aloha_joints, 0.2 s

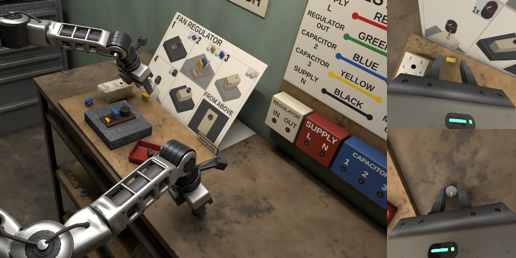R joints 68 46 -59 71 -116 77 17, 612 -346 28, 38 1 -93, 4 -100 0, 27. L joints 89 9 -88 48 -119 75 61, 685 124 76, 48 17 -86, 33 -95 -1, 42. Torso joints 355. Camera 236 -784 707, 47 63 -61, 85 -51 13
[1.550, 0.164, -1.533, 0.834, -2.073, 1.307, 1.059, 0.38, 1.185, 0.803, -1.031, 1.234, -2.024, 1.343, 0.299, 0.25, 0.355]

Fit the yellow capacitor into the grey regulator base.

[1.514, 0.141, -1.545, 0.778, -2.087, 1.259, 1.055, 0.38, 1.185, 0.803, -1.031, 1.235, -2.024, 1.343, 0.300, 0.16, 0.355]
